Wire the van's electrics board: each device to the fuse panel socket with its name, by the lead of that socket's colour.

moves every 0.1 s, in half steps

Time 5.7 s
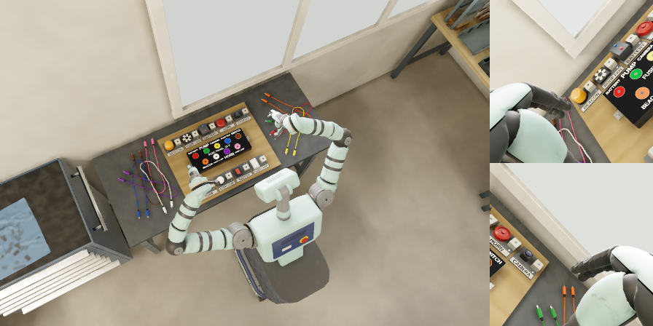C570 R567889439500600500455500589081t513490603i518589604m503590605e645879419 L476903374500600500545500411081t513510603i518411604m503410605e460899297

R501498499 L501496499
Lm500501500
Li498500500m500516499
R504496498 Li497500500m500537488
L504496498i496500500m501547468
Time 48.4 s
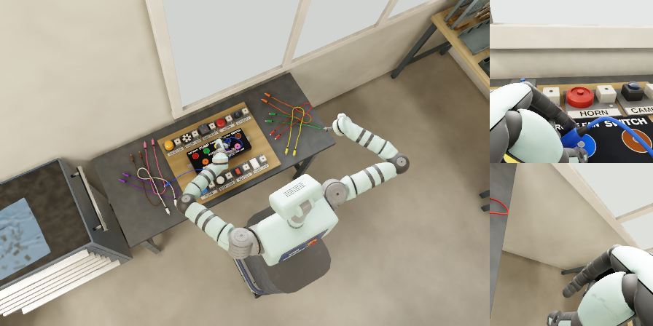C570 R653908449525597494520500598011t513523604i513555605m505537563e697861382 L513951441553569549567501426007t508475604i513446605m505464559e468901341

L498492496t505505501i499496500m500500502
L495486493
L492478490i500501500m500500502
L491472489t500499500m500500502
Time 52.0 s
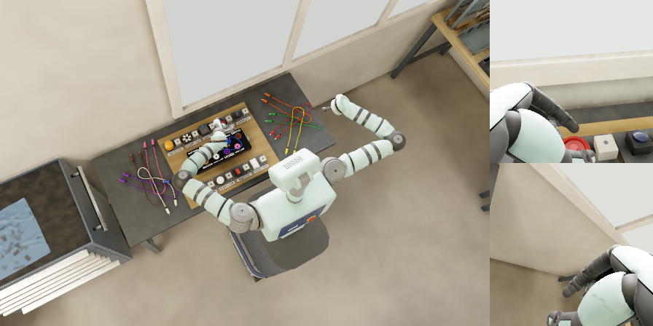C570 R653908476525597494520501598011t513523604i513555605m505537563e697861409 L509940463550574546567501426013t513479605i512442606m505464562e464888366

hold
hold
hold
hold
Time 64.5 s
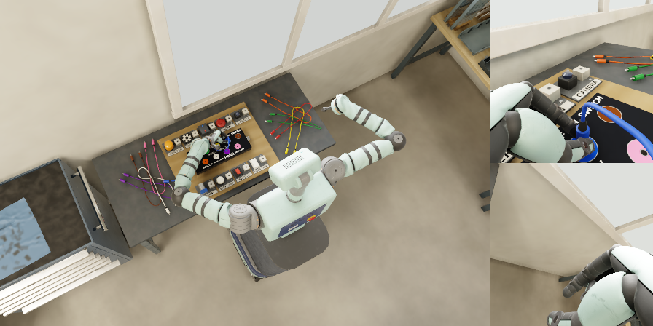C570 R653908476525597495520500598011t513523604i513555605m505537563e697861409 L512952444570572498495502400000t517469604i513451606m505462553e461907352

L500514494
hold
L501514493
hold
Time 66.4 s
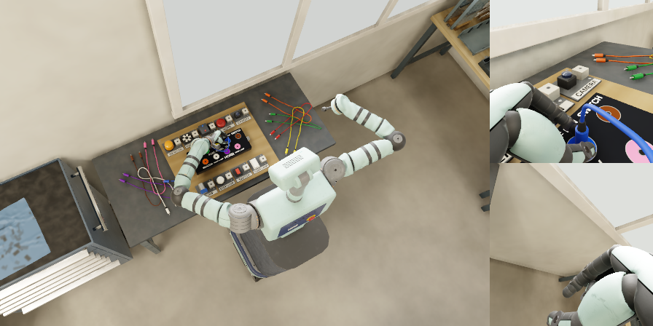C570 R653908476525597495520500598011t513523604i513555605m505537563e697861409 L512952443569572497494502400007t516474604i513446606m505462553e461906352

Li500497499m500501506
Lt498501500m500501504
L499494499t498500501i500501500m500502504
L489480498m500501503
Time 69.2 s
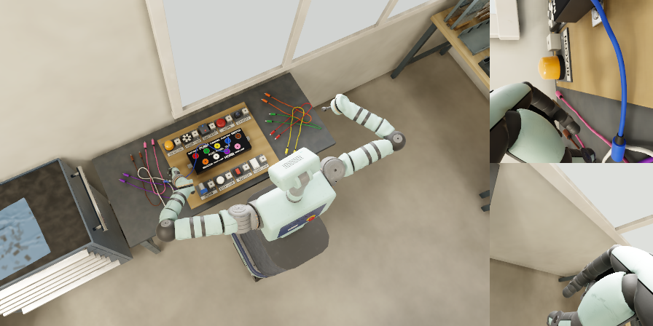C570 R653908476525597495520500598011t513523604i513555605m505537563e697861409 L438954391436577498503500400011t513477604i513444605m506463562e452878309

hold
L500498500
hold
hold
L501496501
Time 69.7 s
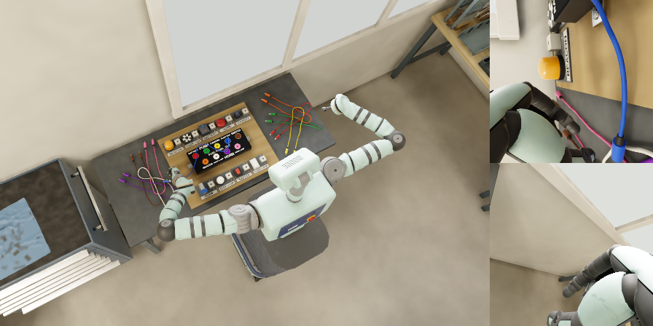C570 R653908476525597495520500598011t513523604i513555605m505537563e697861409 L438954391436577498503500400011t513477604i513444605m506463562e452878309

hold
hold
hold
L498504490501500496500
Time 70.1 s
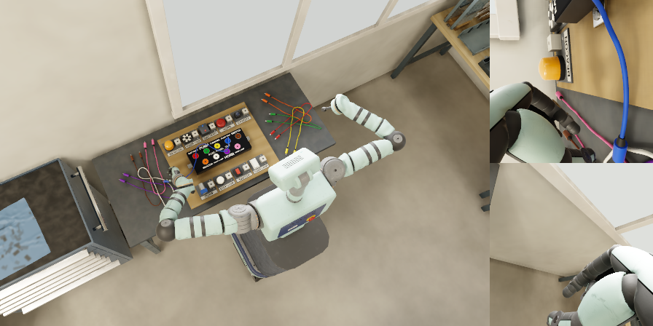C570 R653908476525597495520500598011t513523604i513555605m505537563e697861409 L438954391436577498503500400011t513477604i513444605m506463562e452878309

L496510480502502491500
L495522479502504489500
L493532480501504487500
L496530486500502492500
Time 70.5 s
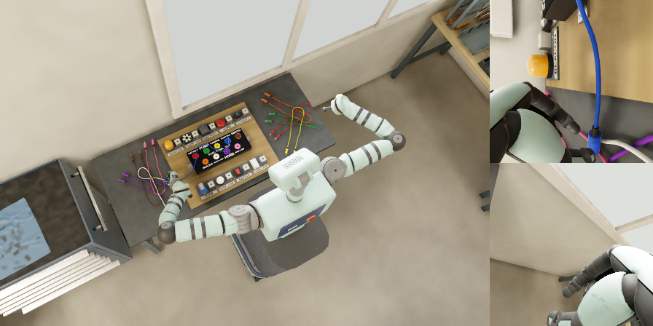C570 R653908476525597495520500598011t513523604i513555605m505537563e697861409 L437960387443582500501500400011t513477604i513444605m506463562e453878306

L500522494
L501512499
L503504500
L501500499
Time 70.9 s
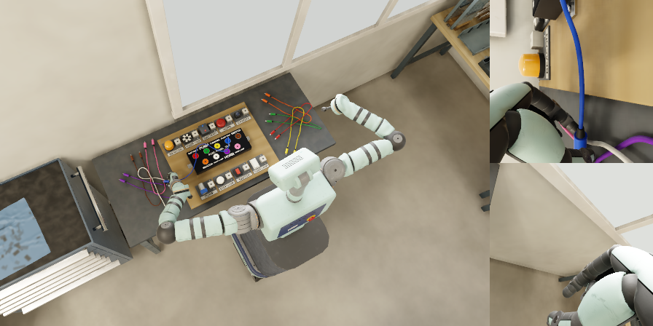C570 R653908476525597495520500598011t513523604i513555605m505537563e697861409 L437963387443582500501500400011t513477604i513444605m506463562e452880307

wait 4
L501496499
hold
hold
hold
Lt500496500i500505500
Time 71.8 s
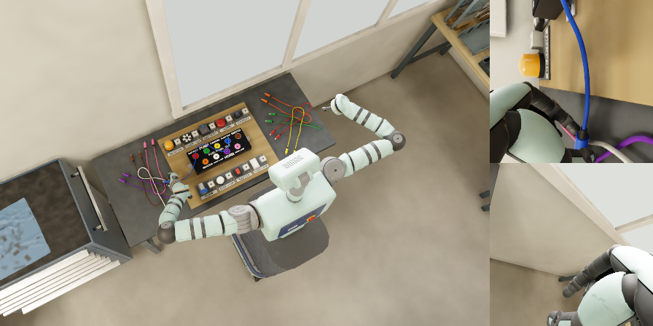C570 R653908476525597495520500598011t513523604i513555605m505537563e697861409 L437963387443582500501500400011t513477604i513444605m506463562e452880307

hold
Lt500496500i501506500
Lt500496500i501506500
Lt500496500i501506500
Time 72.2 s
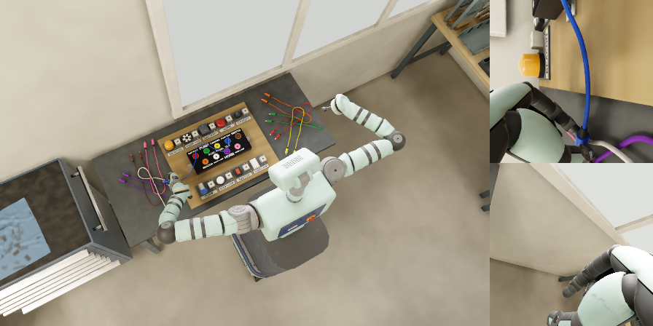C570 R653908476525597495520500598011t513523604i513555605m505537563e697861409 L437963387443582500501500400004t513473604i513449606m506463562e452880307

Lt500497499i500505498
Lt501488496i502513495m500500498
Lt502480491i504520490m500500497
L501492499t502477491i504521490
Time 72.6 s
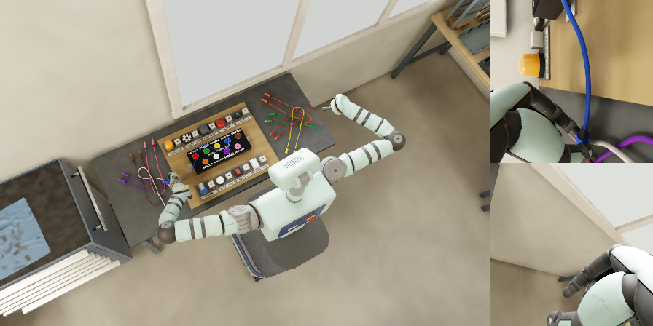C570 R653908476525597495520500598011t513523604i513555605m505537563e697861409 L437963387443582500501500400002t513472604i513452605m506463560e452880307

L501482499t502477491i504522490m500500497
L501466499i504521490
L501450499m500500497
L501446499i504522489
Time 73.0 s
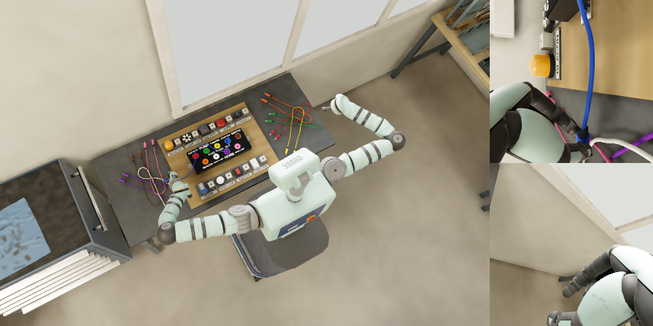C570 R653908476525597495520500598011t513523604i513555605m505537563e697861409 L437957387443582500501500400001t513471604i514452605m506463557e453876305

L500450497
L500464497t503478491m500500498
hold
L500494500
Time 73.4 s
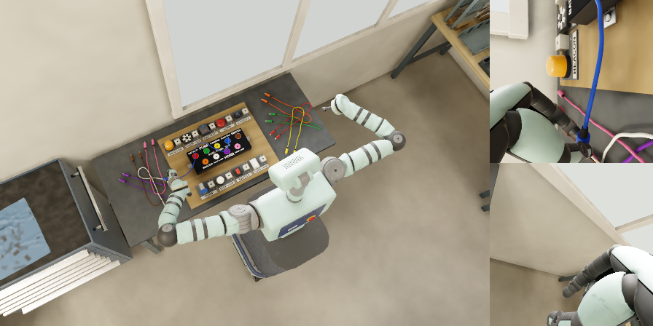C570 R653908476525597495520500598011t513523604i513555605m505537563e697861409 L437950387443582500501500400001t513471604i513452605m506463555e454871303

Lm500500498
hold
hold
L501476499500494500500
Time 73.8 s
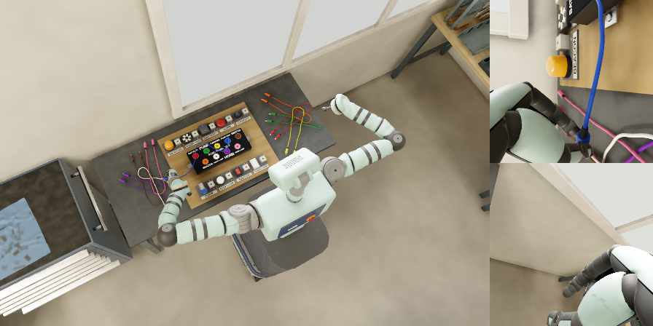C570 R653908476525597495520500598011t513523604i513556605m505537563e697861409 L437949387443582499501500400001t513471604i513452605m506463553e454871303

L503452503500488497500
L509428519501482490500
L516414542503476484500
L530430568505474477500
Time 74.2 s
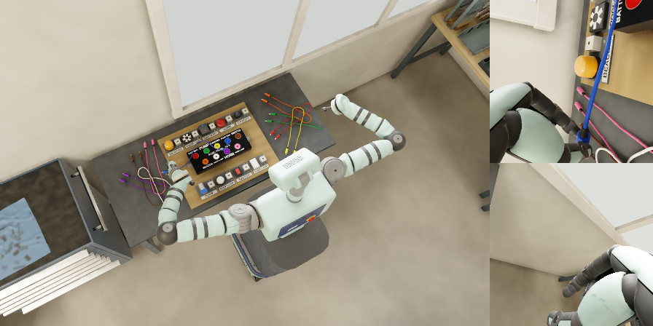C570 R653908476525597495520500598011t513523604i513555605m505537563e697861409 L440934394452587493517501401001t513471604i513452605m506463553e454867305

L540454590504474469500e481512583
L543476601508476461500e483518593
L545488603513478455500
L542494597517482451500
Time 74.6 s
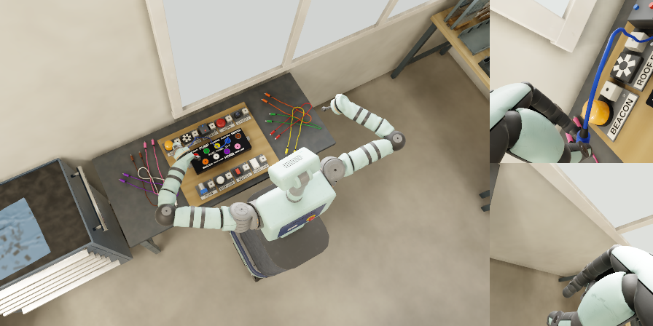C570 R653908476525597494520500598011t513523604i513555605m505537563e697861409 L449930413478597491532499405001t513471604i513452605m506463553e451871323

L538494592523486448500
L537496585526488445500
L532500578527490443500
L527504571527492443500
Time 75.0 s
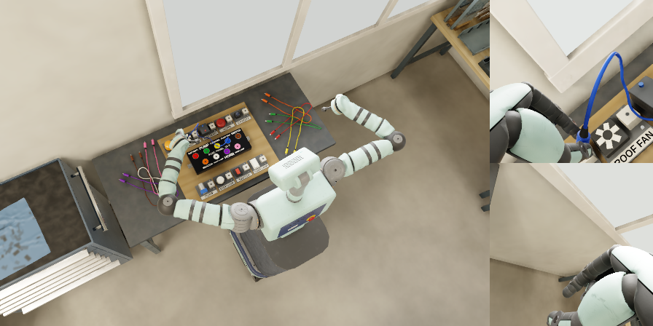C570 R653908476525597495520500598011t513523604i513555605m505537563e697861409 L460930436525596510542498409001t513471604i513452605m506463553e452878335

L526508567528492445500
L524516563528494445500
L520524556530496446500
L515534543526496456500
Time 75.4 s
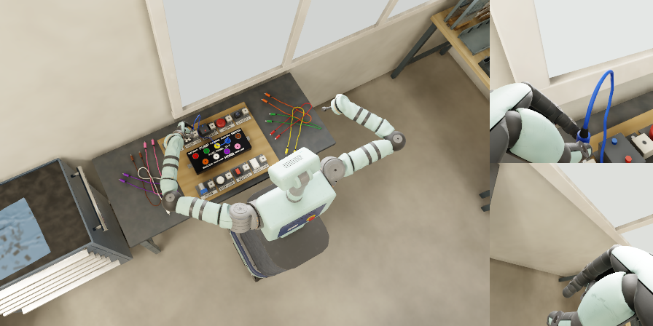C570 R653908476525597495520500598011t513523604i513556605m505537563e697861409 L467933450560575528544498410001t513471604i513452605m506463553e454891343

L510542528518496471500
L505536513509496484500
L501524501
L501510496503500500500
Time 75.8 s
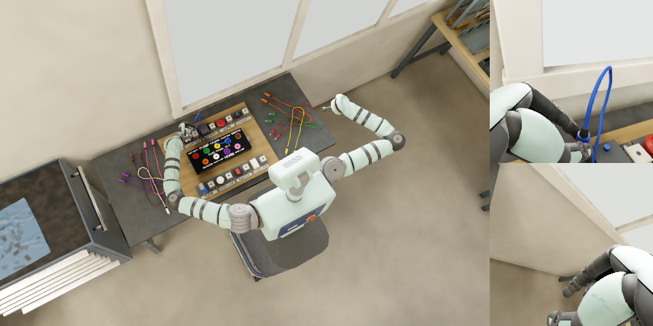C570 R653908476525597495520500598011t513523604i513555605m505537563e697861409 L468940454567566533545498411001t513471604i513452605m506463553e457902345

hold
L500498497
hold
L500500497
L500510497t502484494i503515494m500499499
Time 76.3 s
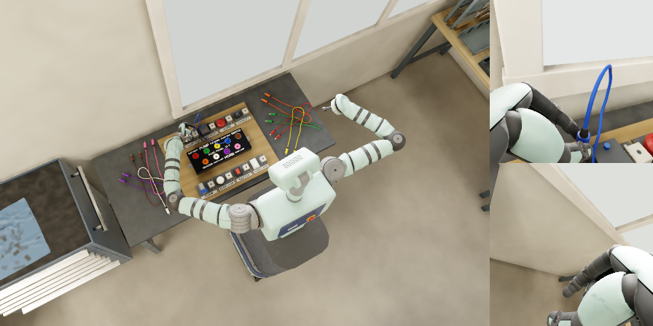C570 R653908476525597495520500598011t513523604i513555605m505537563e697861409 L468940453567566533545499411001t513471604i513452605m506463553e457903345

L499520499t501490497i501510497
L499530499499500501500
L499536499i501511496
L500528497
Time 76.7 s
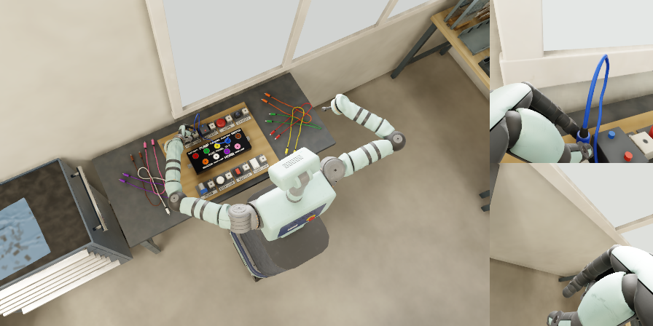C570 R653908476525597495520500598011t513523604i513555605m505537563e697861409 L467947454567566533545499411002t513472604i513451606m506462552e459907346

L500518497
L500510497
L500506497
L501506499
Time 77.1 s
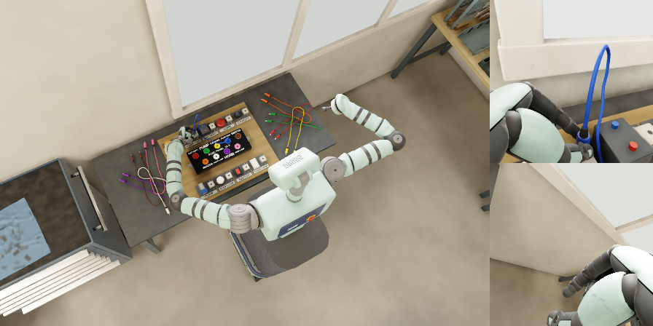C570 R653908476525597495520500598011t513523604i513555605m505537563e697861409 L467951453567566533545499411003t513472604i513452606m506462552e460909346

L500506500
L500504497t502488496i502511496
Lt501486495i502513495
L501502499t501483494i503516494
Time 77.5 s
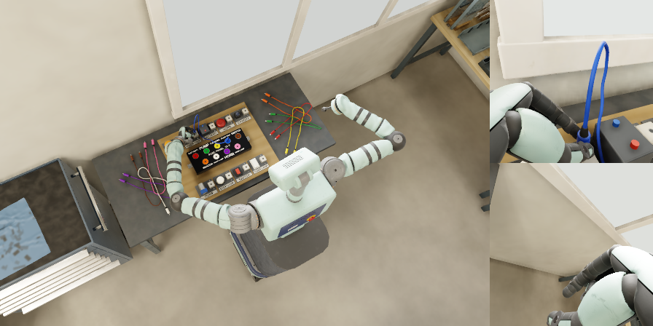C570 R653908476525597495520500598011t513523604i513555605m505537563e697861409 L467952453567566533545499411002t514472604i513452606m506462552e460910347

Lt501482493i503518492
Lt501480492i503520491
Lt501478490i501522489
hold
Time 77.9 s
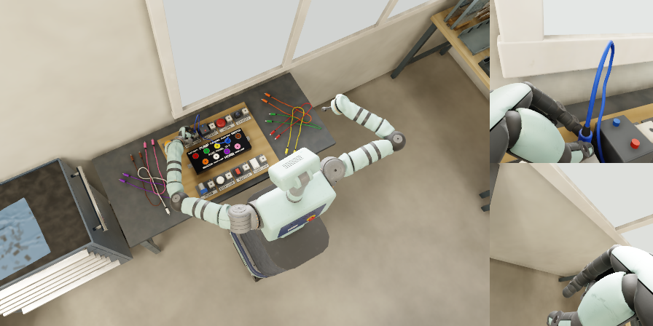C570 R653908476525597495520500598011t513523604i513556605m505537563e697861409 L467952454567567533545499411002t514471604i517452606m506462552e460910347

hold
hold
L503502497
L501504496
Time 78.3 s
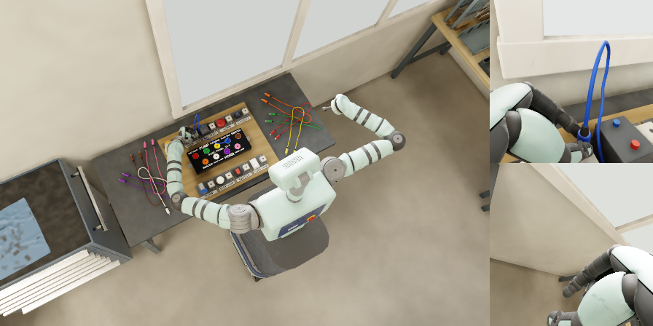C570 R653908476525597495520500598011t513523604i513556605m505537563e697861409 L467952454567566533545499411001t514471604i515452606m506462552e460910347

L501508496
L504510496
L503512494
L501512496
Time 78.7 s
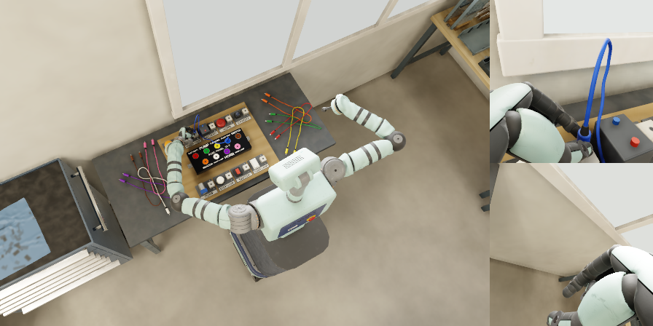C570 R653908476525597495520500598011t513523604i513555605m505537563e697861409 L467953453567566534545499411001t514471604i515452606m506462552e460911347

hold
hold
L503506497t501484494i502517492
L503502497t500495498i500506498
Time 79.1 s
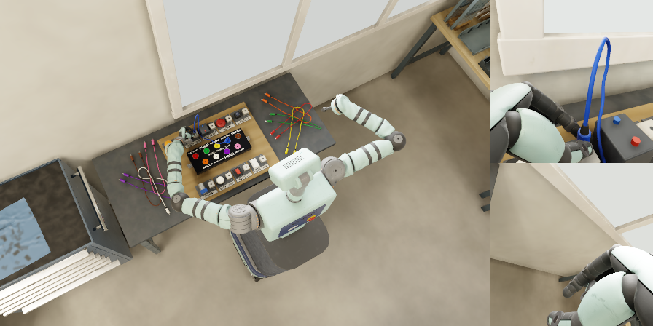C570 R653908476525597495520500598011t513523604i513555605m505537563e697861409 L467953453567566533545499411001t515470604i515451606m506462552e460911347

L501500496t500501500i499500500
L501498496i499499500
Lt500502500i500499500
L501496499499500501500t500502500i500498500
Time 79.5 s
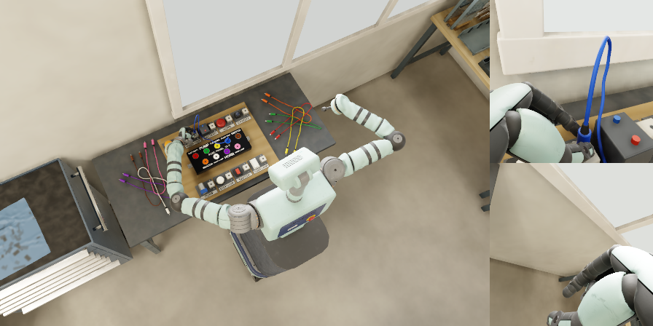C570 R653908476525597494520500598011t513523604i513556605m505537563e697861409 L467953453567567533545499411004t515472604i515449606m506462552e460910346

L503494500498500509500t500505500i500495499m500500502
L506490500494500516500t499504500i499495499m500501505
L507488498490500520500i499497500
L506488500488500522500t499500501i499499500m500500505e491450516
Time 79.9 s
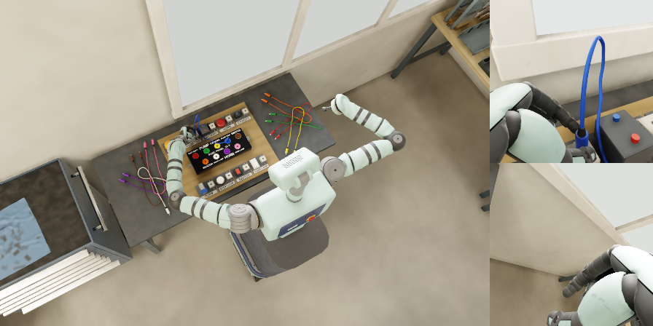C570 R653908476525597495520500598011t513523604i513556605m505537563e697861409 L468952453560575530545500411011t514477604i514444605m506463556e458905347

L506490500490500520500t499500501m499500505
L506490500492500517500i499501500
L503492500495500512500
Lm500500501
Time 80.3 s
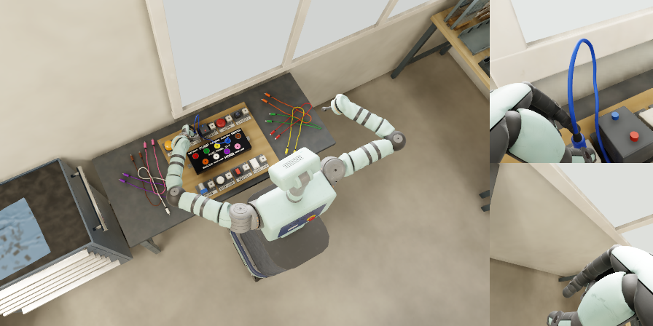C570 R653908476525597495520500598011t513523604i513556605m505537563e697861409 L469951454549583525545500411011t513477605i513445606m505463561e457897350

Lm500500501
hold
hold
L498498496m500500501
hold
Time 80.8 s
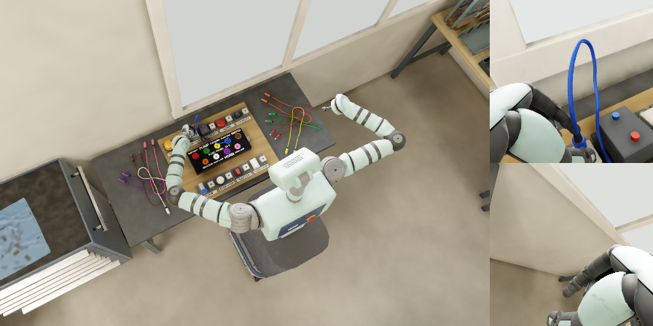C570 R653908476525597495520500598011t513523604i513555605m505537563e697861409 L468951454549583525545500411010t513477605i513445606m505463562e457897350

L498498496
hold
L501498496
hold
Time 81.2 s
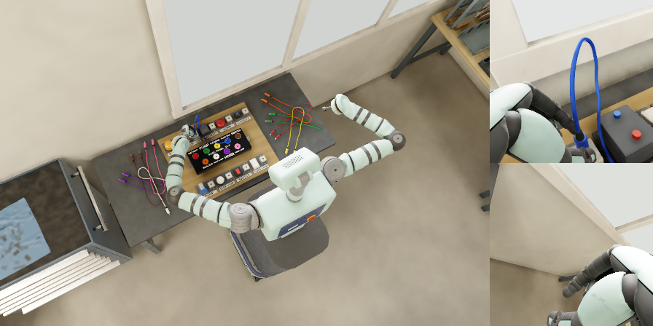C570 R653908476525597495520500598011t513523604i513556605m505537563e697861409 L468951453549583525545500411010t513477605i513445606m505463562e457897349

hold
hold
L500498500t499494500i500506500
hold
Lt500494500i501507500
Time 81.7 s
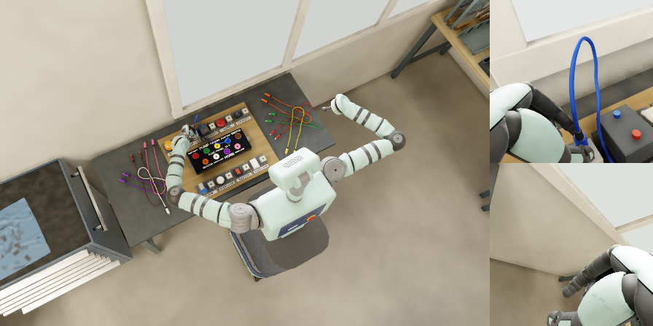C570 R653908476525597495520500598011t513523604i513555605m505537563e697861409 L468951453549583525545500411006t513474605i513448606m505463562e457897350

Lt500494500i501506500
Lt501492497i502509497m500500499
Lt502483493i503517492m500500497
Lt502477489i504523488
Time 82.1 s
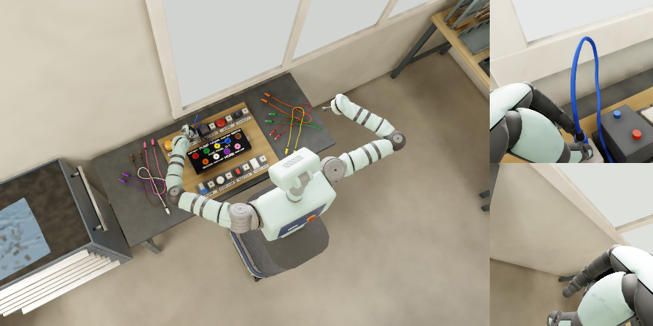C570 R653908476525597495520500598011t513523604i513555605m505537563e697861409 L468951454549583525545500411002t513471605i514451606m505463561e457897350

Lt503477490m500500497
Lt503477490m500500497
hold
Lm500500497
hold
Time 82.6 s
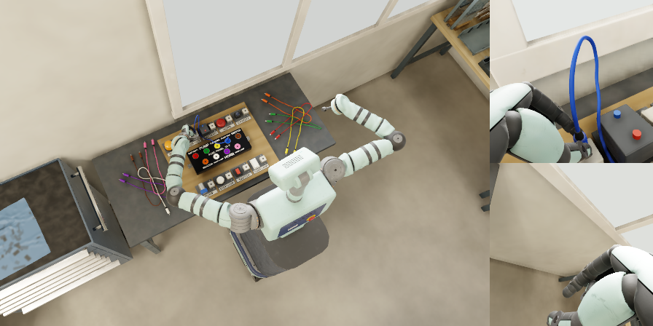C570 R653908476525597495520500598011t513523604i513555605m505537563e697861409 L468951454549583525545500411001t513471604i514452605m505463556e457897350

hold
Lm500500498
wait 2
L503496497492500512500m500499498
L504498498486500525500
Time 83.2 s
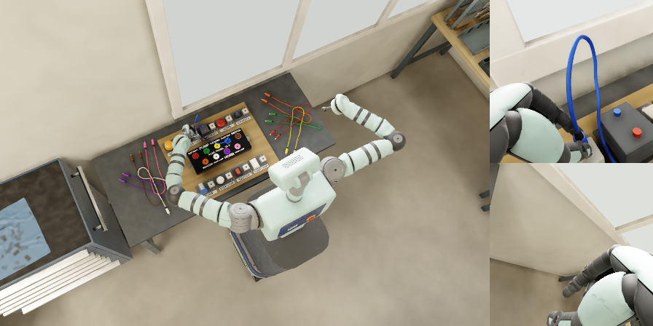C570 R653908476525597495520500598011t513523604i513555605m505537563e697861409 L468951453546586523545499411001t513471604i514451605m505463554e457896351

L506498500485500532500
L506498500486500530500
L503502500491500519500
L500506497
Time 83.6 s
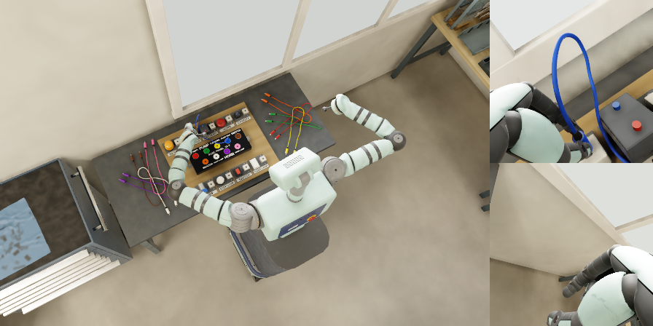C570 R654908476525597495520500598011t513523604i513555605m505537563e697861409 L469951454528595515545500411001t513471604i514452605m505462553e458892355

L498512496
L497516494
L498522493497500500500
L498526493
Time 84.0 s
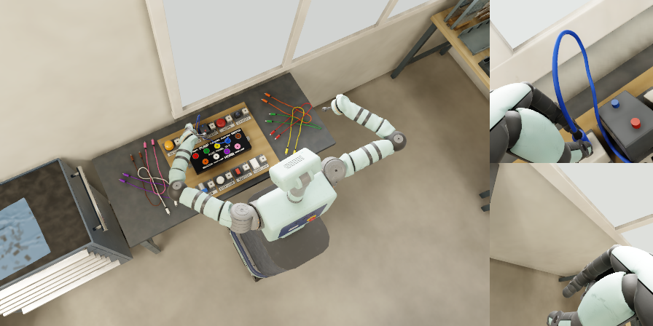C570 R654908476525597495520500598011t513523604i513555605m505537563e697861409 L469953453527595514545500411001t514470604i514451605m505462553e458892355

L497528494
L500520497
L501520493
hold
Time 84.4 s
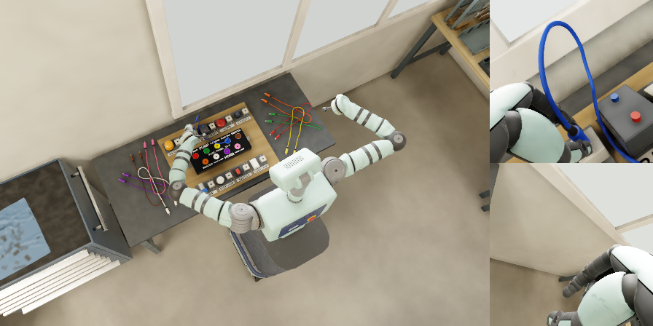C570 R654908476525597495520500598011t513523604i513555605m505537563e697861409 L468954453527595515546501411001t514469604i514450605m505462553e459893355

L500520494
hold
hold
hold
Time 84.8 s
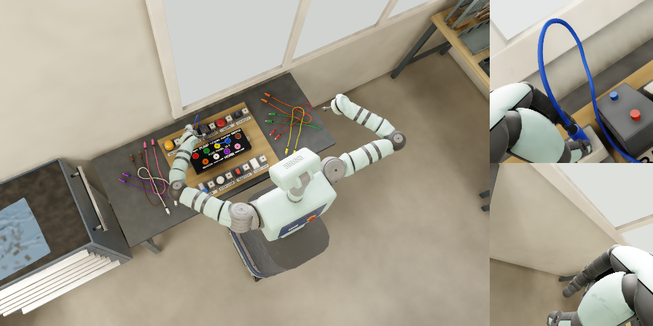C570 R653908476525597495520500598011t513523604i513555605m505537563e697861409 L468955453528595514546500411000t514469604i514450605m505462553e459894355

L500516494
hold
L500518494
hold
L500518494
hold
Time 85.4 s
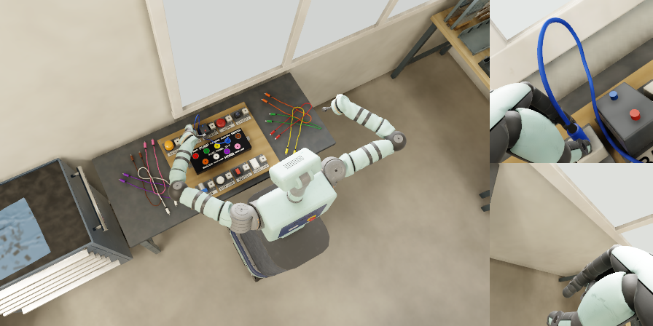C570 R654908476525597495520500598011t513523604i513556605m505537563e697861409 L468955453528595515546500411000t514469603i514450605m505462553e459894355

L500510494
L501504496
L501498496
L501494496
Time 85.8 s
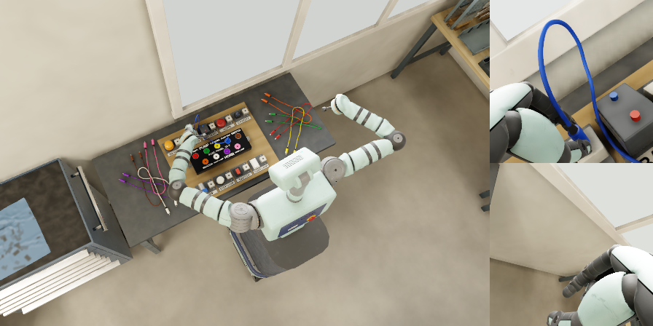C570 R653908476525597494520500598011t513523604i513556605m505537563e697861409 L468955454527595514546500411001t514469604i514450606m505462553e459893355

L501494496
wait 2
Lt501489497i502513496
Lt501500500i500501500
Lt500501500i500499500
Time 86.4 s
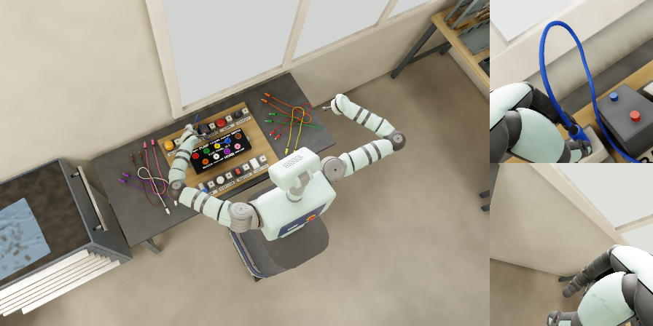C570 R653908476525597495520500598011t513523604i513555605m505537563e697861409 L468955453528595514545500411002t514470604i514448606m505462553e458893355

Lt500502499i500499499
Lt500502499i500499499
Lt500503500i500499499
Lt500504501i500497500
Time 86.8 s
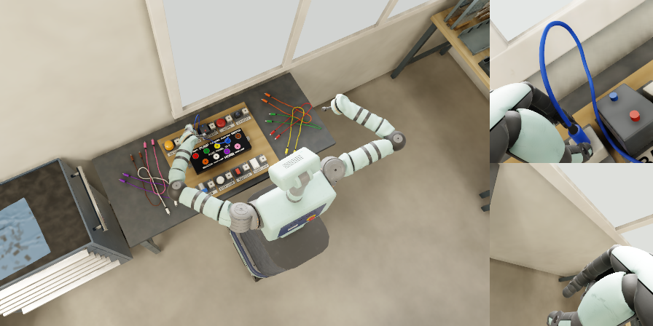C570 R653908476525597495520500598011t513523604i513555605m505537563e697861409 L469955453528595514545499411006t514472603i514446605m505462553e458893355

Lt500503500
L496488496t500502500i500499500m500501502
L485472489t499502500i499500500m500501505
L480446487500498500500t499502501m500502506
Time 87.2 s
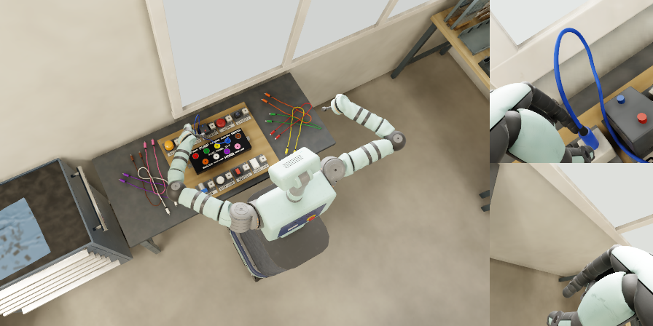C570 R653908476525597494520500598011t513523604i513556605m505537563e697861409 L466951452528595514546499411009t513475604i514444605m505463556e458892354

L480418487499496504500m500501506e488448486
L485406472493488510500m500500504
L489412450487474518500m500499503
L489434425484466523500m500500502
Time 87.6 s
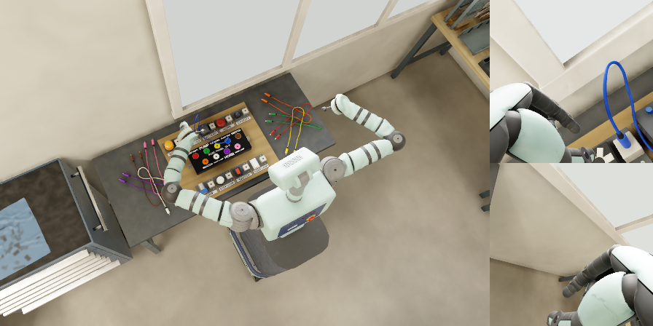C570 R653908476525597495520500598011t513523604i513555605m505537563e697861409 L463932444516598511558500418010t513477605i513444606m505463561e455878349

L488462406481464524500
L486484393477462522500m500500501
L485494392474462522500
L485498392473462521500
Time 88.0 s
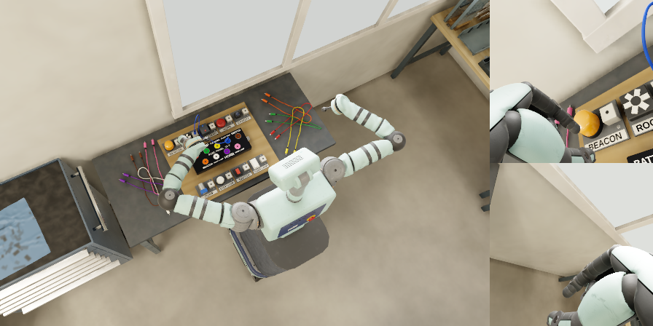C570 R653908476525597495520500598011t513523604i513556605m505537563e697861409 L459929421497600497578500438010t513477605i513444606m505464562e453869339

L485498392473462518500
L485498392471462517500
L482500392468462514500
L482500392468462511500
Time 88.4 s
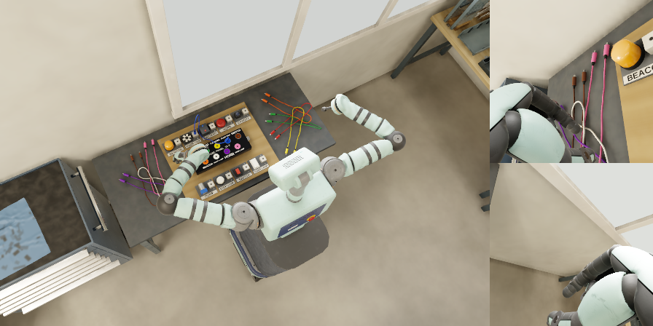C570 R653908476525597495520500598011t513523604i513555605m505537563e697861409 L454929397490596474593500463010t513477605i513444606m505464562e453864334

L482500392467462510500
L481506391465462509500
L479514392465462506500
L481532402466460504500
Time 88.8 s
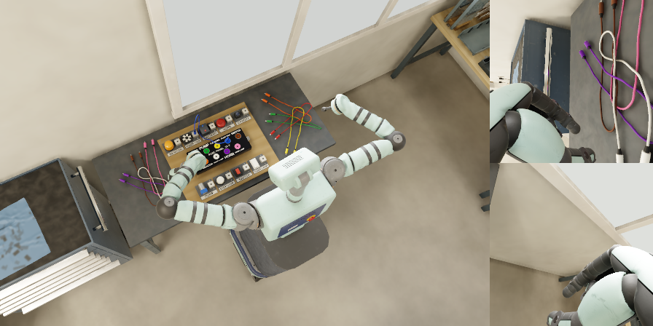C570 R653908476525597495520500598011t513523604i513555605m505537563e697861409 L450931373495586450600500491010t513477605i513444606m505464562e453861329

L483556414466460502500
L484576437469466499500
L491584465474472498500
L496574483483480498500
